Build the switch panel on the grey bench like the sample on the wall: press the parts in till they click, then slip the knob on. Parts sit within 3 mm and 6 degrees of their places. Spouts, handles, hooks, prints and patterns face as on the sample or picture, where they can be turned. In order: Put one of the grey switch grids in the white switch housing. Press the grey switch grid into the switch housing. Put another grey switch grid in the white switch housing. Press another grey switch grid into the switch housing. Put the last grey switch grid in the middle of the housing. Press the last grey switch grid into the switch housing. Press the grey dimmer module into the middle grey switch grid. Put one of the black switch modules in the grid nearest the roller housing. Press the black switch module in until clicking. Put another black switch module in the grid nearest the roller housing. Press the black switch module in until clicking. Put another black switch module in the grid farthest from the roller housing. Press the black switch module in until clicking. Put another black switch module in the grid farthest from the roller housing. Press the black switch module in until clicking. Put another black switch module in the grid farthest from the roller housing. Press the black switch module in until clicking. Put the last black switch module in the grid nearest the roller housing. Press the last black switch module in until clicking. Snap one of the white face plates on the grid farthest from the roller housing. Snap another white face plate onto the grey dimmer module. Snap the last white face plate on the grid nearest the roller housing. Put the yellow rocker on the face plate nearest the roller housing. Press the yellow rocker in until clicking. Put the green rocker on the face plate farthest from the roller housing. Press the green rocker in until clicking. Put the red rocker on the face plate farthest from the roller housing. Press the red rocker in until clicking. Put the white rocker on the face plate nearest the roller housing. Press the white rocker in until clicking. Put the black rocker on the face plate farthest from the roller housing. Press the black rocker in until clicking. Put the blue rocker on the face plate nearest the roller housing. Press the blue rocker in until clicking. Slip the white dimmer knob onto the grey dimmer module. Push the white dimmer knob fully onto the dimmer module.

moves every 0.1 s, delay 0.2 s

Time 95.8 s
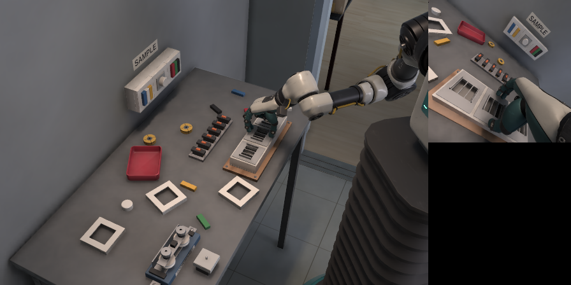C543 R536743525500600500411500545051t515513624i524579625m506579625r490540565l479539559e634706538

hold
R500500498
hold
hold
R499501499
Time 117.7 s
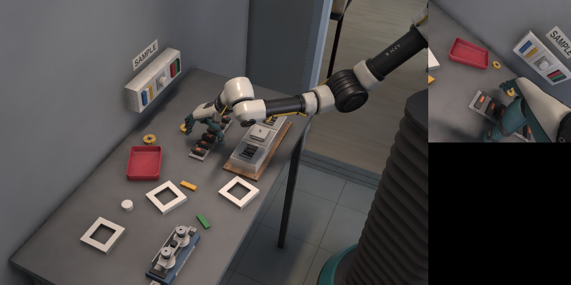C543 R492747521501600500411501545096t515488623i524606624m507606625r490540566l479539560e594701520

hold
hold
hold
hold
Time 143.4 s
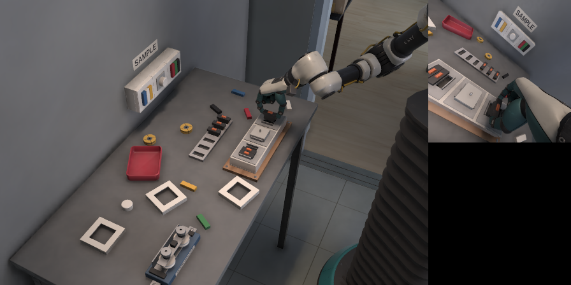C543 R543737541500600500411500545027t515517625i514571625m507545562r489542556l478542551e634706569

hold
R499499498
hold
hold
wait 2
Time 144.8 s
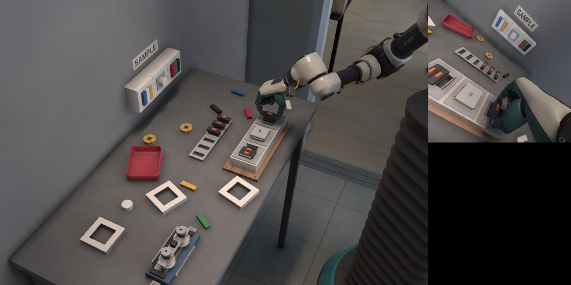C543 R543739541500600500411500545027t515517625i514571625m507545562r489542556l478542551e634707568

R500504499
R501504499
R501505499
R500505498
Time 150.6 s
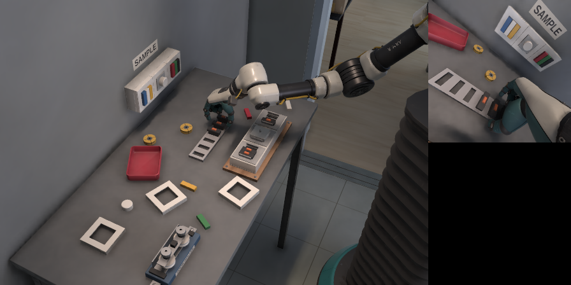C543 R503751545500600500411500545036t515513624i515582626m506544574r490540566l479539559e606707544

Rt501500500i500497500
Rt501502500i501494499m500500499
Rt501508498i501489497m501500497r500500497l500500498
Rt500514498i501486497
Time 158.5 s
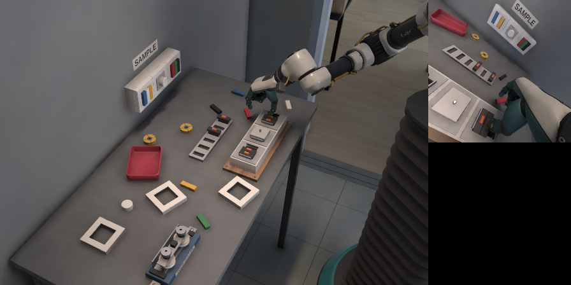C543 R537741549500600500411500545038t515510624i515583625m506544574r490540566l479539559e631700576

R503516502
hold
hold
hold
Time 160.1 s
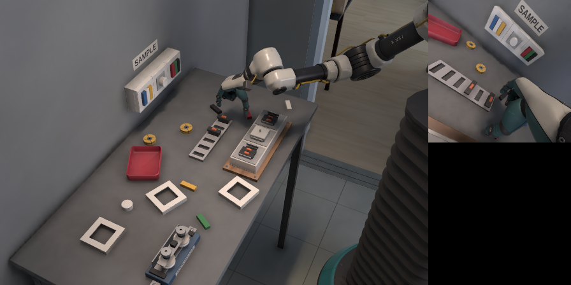C543 R512743552501600500411501545055t515499625i515594626m506544574r490540566l479539559e613704559

hold
R501499500
hold
hold
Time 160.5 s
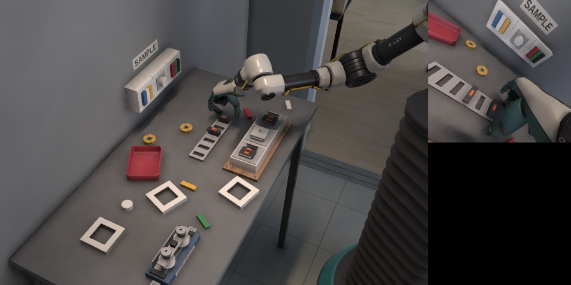C543 R508747552500600500411500545055t515499624i515594626m506544574r490540566l479539559e610705554

hold
hold
R501497500
hold
hold
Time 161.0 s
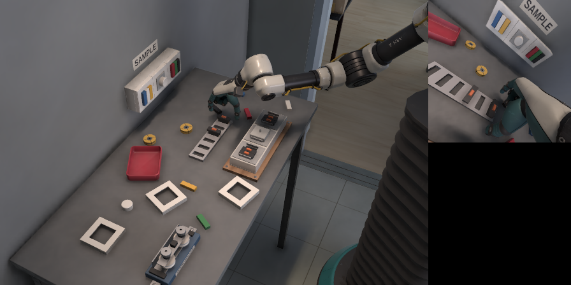C543 R508747553500600500411500545055t515499624i515594626m506544574r490540566l479539559e610705554

hold
R501504500t500512500i500489500
R501509500
R501512500t500511500i500490500
R501510500t500510500i500489500
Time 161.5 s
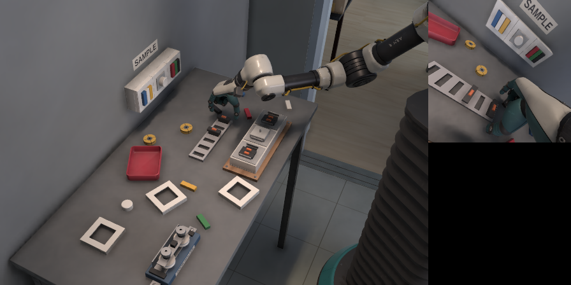C543 R508749553500600500411500545042t515508625i515586626m506544574r490540566l479539559e610706553

R501505499t500510500i500488500
Rt500509500i500488500
Rt500504500i500497500
Rt500502499i501494499m500500499
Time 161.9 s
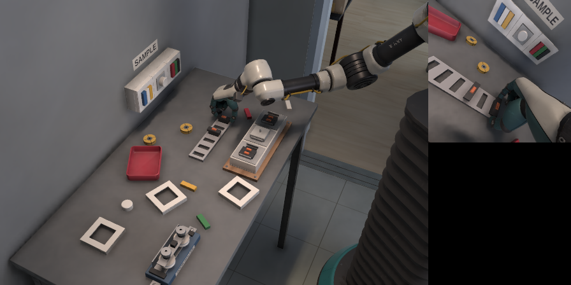C543 R508752553500600500411500545027t515518625i515575626m506544574r490540566l479539559e610706552

Rt501508498i502489497m500500497r500500497l500500498
Rt501513497i502485496l501500497
Rt501513498m500500497r500500497
R501498499t501515497i501485497m500500497r500500497l501501497
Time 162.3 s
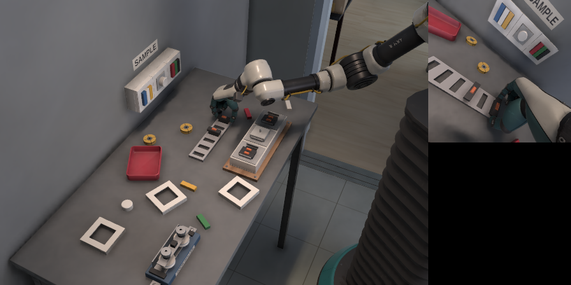C543 R507752553500600500411500545026t515517624i516573625m506544572r490540564l479539557e610706552

Rt501515498m500500497r500500497
R502493499m500500497r500500497l500500498
R503484499m500500497r500501497l500500498
R511476499
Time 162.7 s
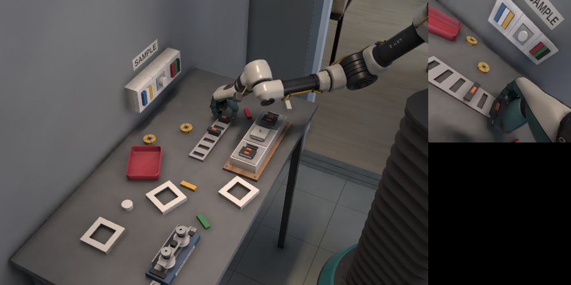C543 R508752553500600500411500545025t515518624i515573625m506544569r490540561l479540555e610706552

R524470497m500500497r500501498l500501498
R536470496
R543473495m500501498r500501498
R548478495
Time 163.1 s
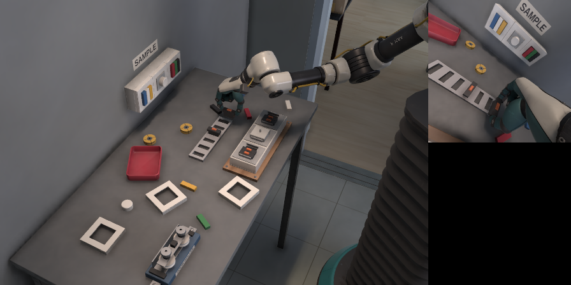C543 R516741552499600500411499545025t515518624i515573625m506544565r490541558l478541552e616704562

R550483494m500501499l500501499
R549488494r499501499
R546493494
R538499494
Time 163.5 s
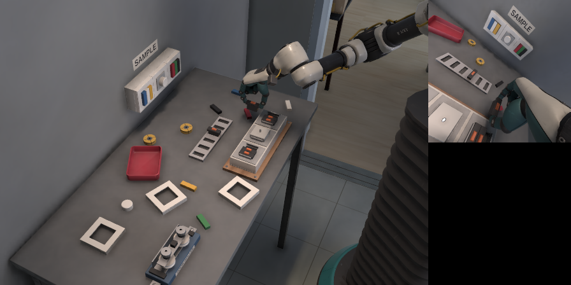C543 R533735550499600500411499545026t515518624i515573625m506545563r490542556l478541551e625698576

R525505495
R512506496
hold
hold
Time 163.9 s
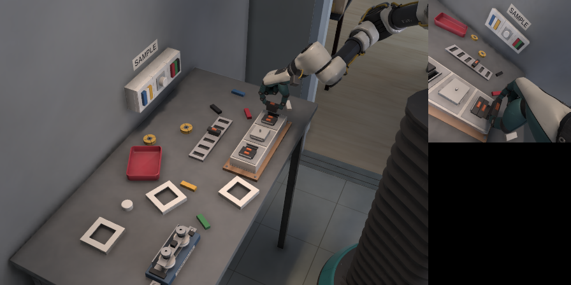C543 R547736549499600500411500545026t515518624i515573625m506545563r490542556l478542551e632686589

hold
hold
hold
R499500498
hold
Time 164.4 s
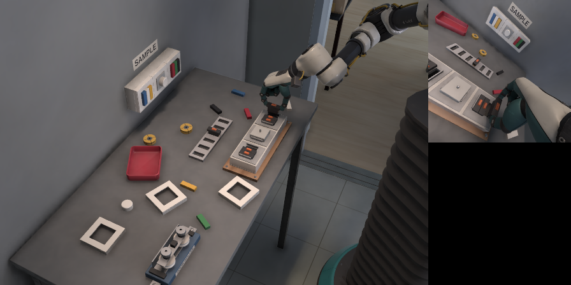C543 R547736548500600500411500545026t515518624i515573625m506545563r490542556l478542551e632686589

R499500497
hold
hold
hold
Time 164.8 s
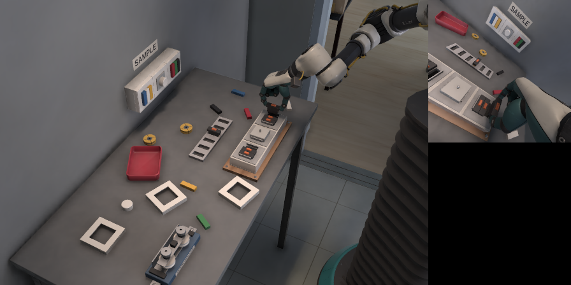C543 R547736548500600500411500545026t515518624i515573625m506545563r490542556l478542551e633688587

R500499499
hold
hold
hold
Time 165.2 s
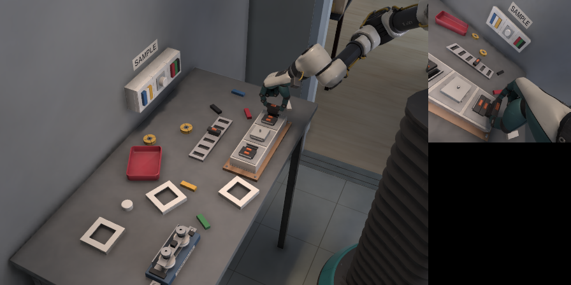C543 R547736548500600500411500545026t515518624i515573625m506545563r490542556l478542551e633688588

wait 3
R500500498
R500502498500499500500
R500504499
R500505499
R500505498t500514497r500501500
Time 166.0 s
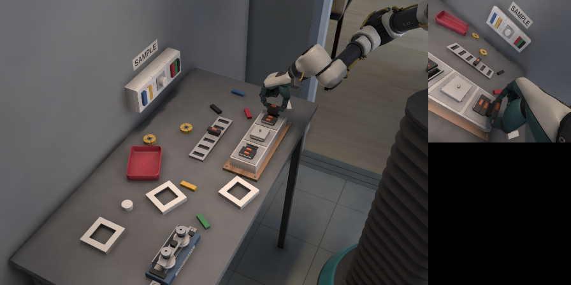C543 R547737548500600500410500544026t515518624i515573625m506545563r490542556l478542551e634689587

R500505498
R500505498
R500505499
R500505499
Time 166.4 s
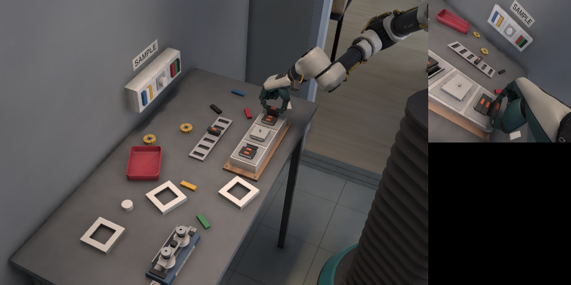C543 R547739548500600500410500544026t515518624i515573625m506545563r490543556l478542551e635692585

R500505498
R500505498
R500505499
R500505499
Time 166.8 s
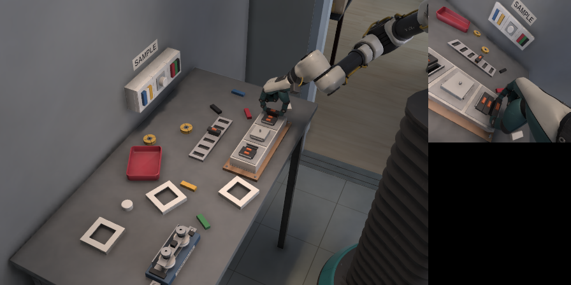C543 R547742548500600500410500544026t515518624i515573625m506545563r490543556l478542551e637695583

R500504498
hold
hold
R500499499
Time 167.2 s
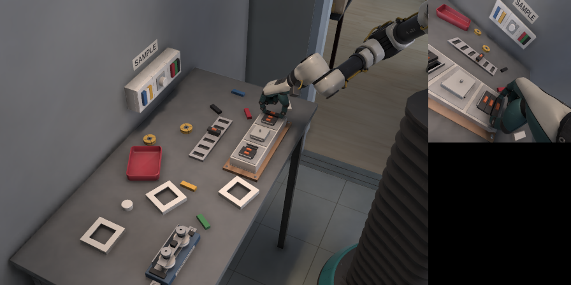C543 R547744548500600500410500544026t515518624i515573625m506545563r490543556l478542551e638697581

hold
Rt501512498i502487498
Rt500505499i501495499
Rt500499500i500501500
Rt500497500i500503500
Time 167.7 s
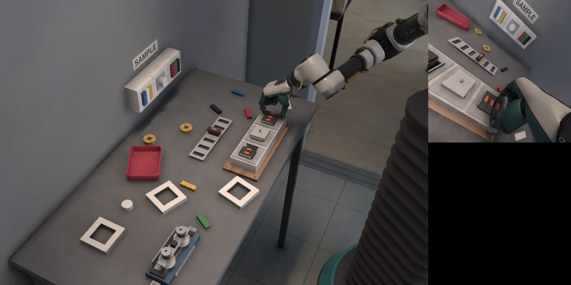C543 R547745548500600500410500544026t515518624i515573625m506545563r490543556l478542551e638698580

Rt500496500i500504500
Rt500492500i500509500m500499504r500498503l501498502
Rt500495500m500500506r500497504l501497503
Rt500498500m500500506r500498507l500499504
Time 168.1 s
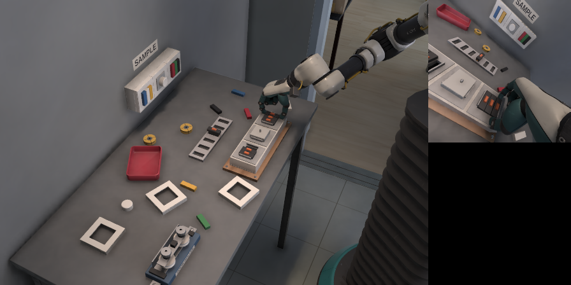C543 R547745548500600500410500544032t515514624i515577625m506545563r490543556l478542551e638698580

Ri500501500m500500506l500499504
Rm500499505r500500504
R500497499l501500502
R500491499r500500502l501500502
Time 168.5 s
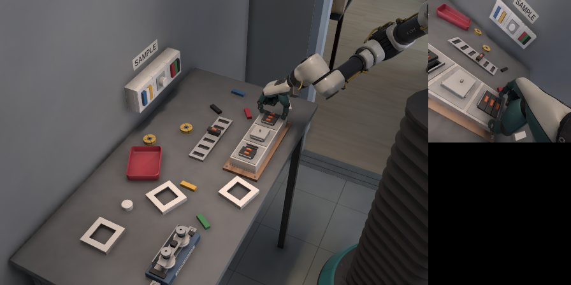C543 R547745548500600500410500544038t515510624i515583625m506544572r490540564l478539557e638698580

R499484499m500500501r500500502
R492484502500501500500l500500502
R483490506
R479498508
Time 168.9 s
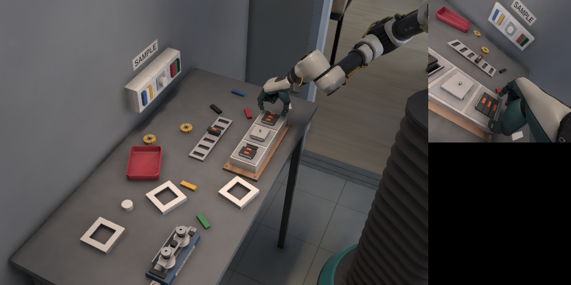C543 R546741548500600500410500544038t515510624i515583625m506544574r490540566l479539558e636694583

R481504507
R489508505
R497510502
R501511501501500500500
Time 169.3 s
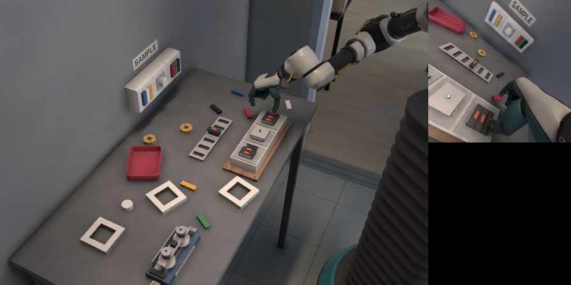C543 R539741552500600500411500545038t515510624i515583625m506544574r490540566l478539559e631693583

R503516502
R503516502
Rt501501501
Rt501501502
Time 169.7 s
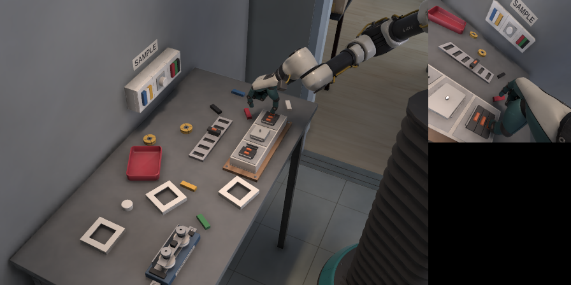C543 R539742552500600499411501545038t514510623i515583625m506544574r490540566l478539559e631695581

hold
hold
R503505502t501491501i500510500
R500496501t501487501i500511500
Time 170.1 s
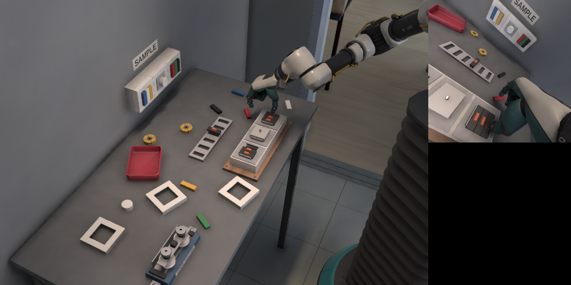C543 R538742552502600499410502544039t514510624i515583625m506544574r490540566l478539559e630694582

R488489495t500484500i500509500
R474484487t500491499
R460487481t499500500
R452494477t499503500
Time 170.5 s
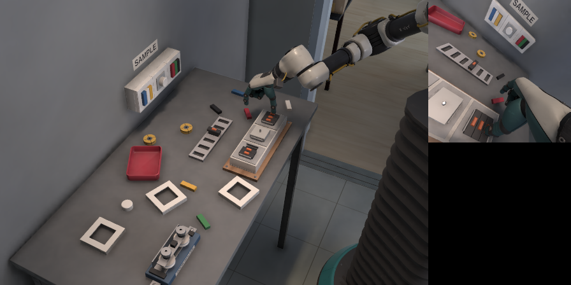C543 R533739551501600500411501545059t516496625i515595625m506544574r490540566l478539559e627698577

R448501476
R448506477
R451512479
R458517482
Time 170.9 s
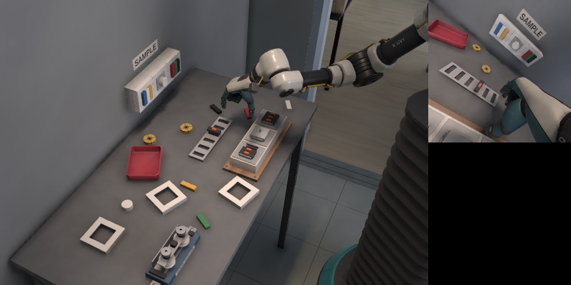C543 R515738543501600500411501545056t515499625i515595626m506544574r490540566l478539559e616707557

R473518488
R487515495
R497508500
R500502501
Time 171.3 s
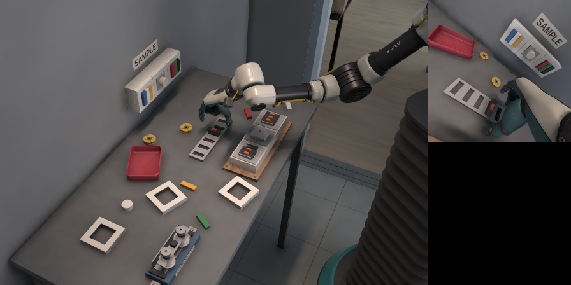C543 R500746536501600500411501545056t515499625i515595626m506544574r490540566l478539559e602706537

R501499500
hold
hold
hold
R502498500
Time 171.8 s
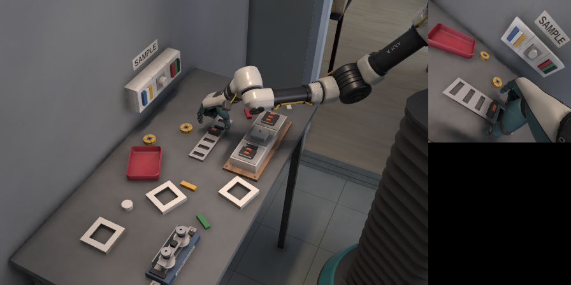C543 R499747537500600500411500545056t515499625i515595626m506544574r490540566l478539559e601706535

R503497501
hold
hold
hold
R501504500t500503500i500496500
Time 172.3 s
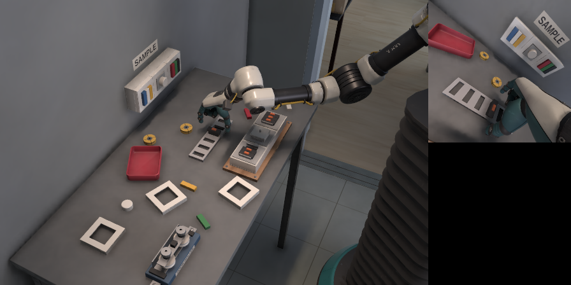C543 R500747537500600500411500545056t515499625i515595626m506544574r490540566l478539559e602706536

R501509500t500510500i500489500
R501512500t500510500i500489500
R501510500t500510500i500489500
Rt500509500i500489500
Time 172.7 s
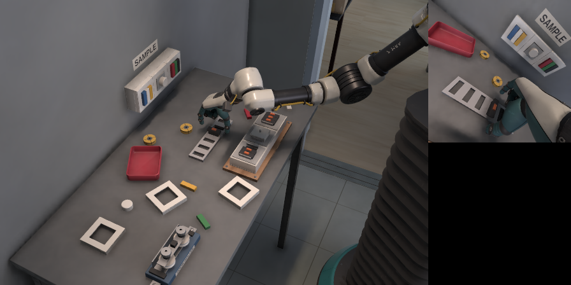C543 R500749537500600500411500545049t515503625i515590626m506544574r490540566l478539559e602706536

Rt500509500i500488500
Rt500509500i500492500
Rt500509500i500497500
Rt501500499i501495499
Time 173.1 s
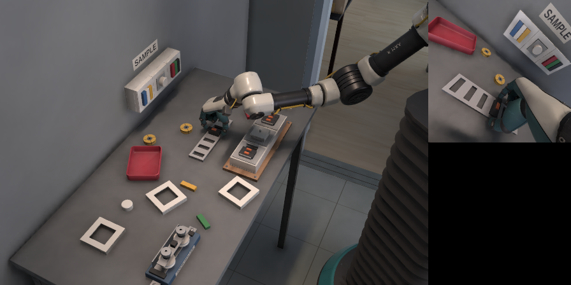C543 R500752537500600500411500545030t515515625i515575626m506544574r490540566l478539559e602707535

Rt501504499i502489498m500500498r500500498l501500499
Rt501510498i502483497m500500497r500500497l501500497
Rt501513498m500500497r500500497
Rt500515497i501484496m500500497r500500497l501500497
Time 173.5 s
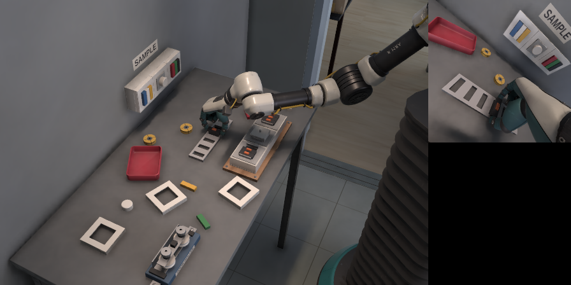C543 R499752537500600500411500545027t515516625i515573625m506544573r490540565l479539559e602707535

Rm500500497r500500497
Ri502484496m500500497r500500497l501501498
R502494499t501514498m500500497r500500497l500500498
R503485498
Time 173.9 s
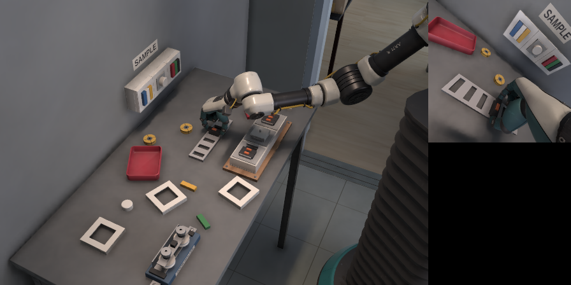C543 R499752537500600500411500545026t515517624i514572625m507544569r490540561l479539555e602707535

R508475493m500500497r500501497l500500498
R517469484
R526469476m500500497
R532473471m500501498r500501499l500501499
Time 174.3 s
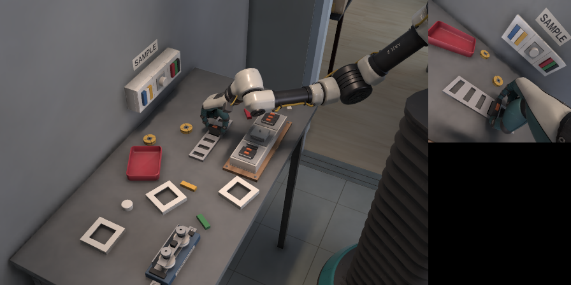C543 R500748536500600500411500545026t515517624i515572625m507544566r490540559l479539553e603707536

R534478468
R536483466
R536488466r499501499l500501499
R534493467
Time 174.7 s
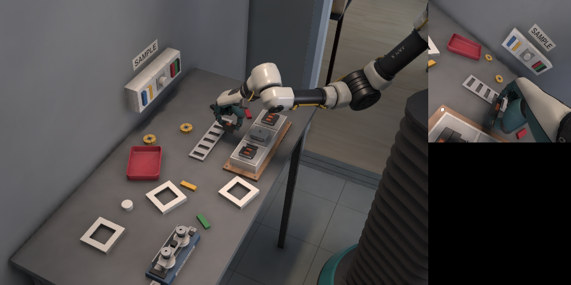C543 R512737525500600500411499545026t515517624i515572625m507545563r490541557l479540552e610712533

R528499473
R518504483
R509505491
R503503497
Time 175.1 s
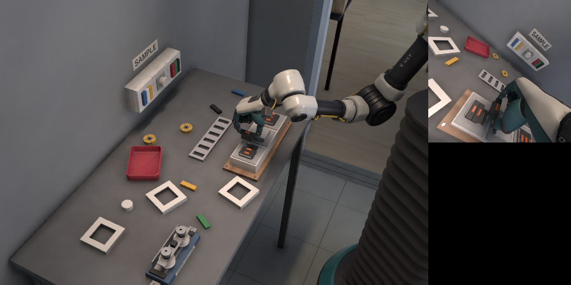C543 R525734512500600500411500545027t515517624i515572625m507545563r490542556l478541551e619717522

R501500499
hold
hold
hold
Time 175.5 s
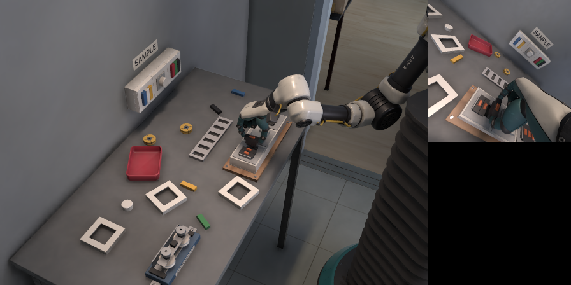C543 R527736510500600500411500545027t515517624i515572625m507545563r490542556l478541551e621718520

hold
R501498498
hold
hold
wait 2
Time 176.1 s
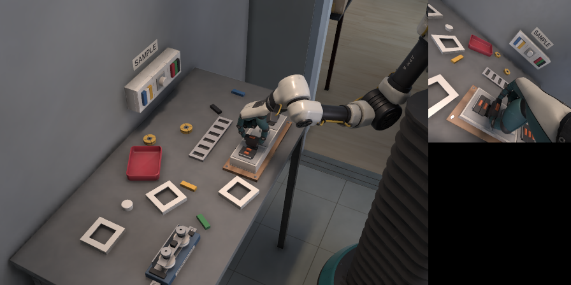C543 R528736510500600500411500545027t515517624i515572625m507545563r490542556l478541551e621718520

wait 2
R501500499
R501502499
R501504499
R501505500
R501505500
R501504500t502515498r500501499
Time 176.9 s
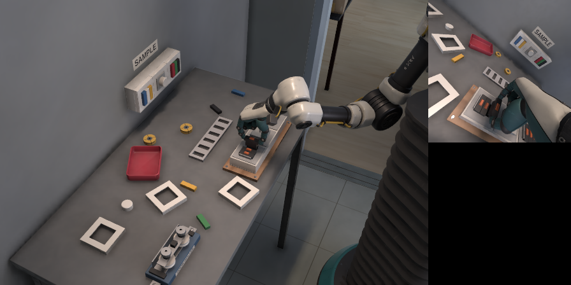C543 R527738510500600500411500545027t515517624i515572625m507545563r490542556l478541551e622718520

R501504499
R501505499
R501505499
R501504500
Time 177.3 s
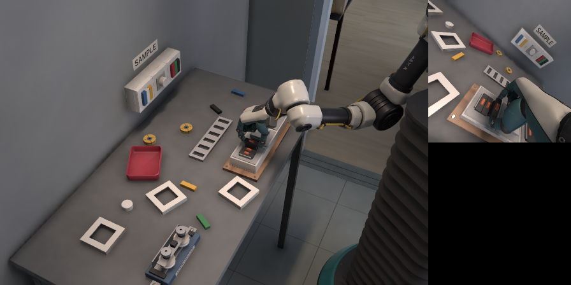C543 R527740510500600500411500545027t516517624i515571625m507545563r490543556l478541551e622718520

R501504500
R501505499
R501505499
R501504499
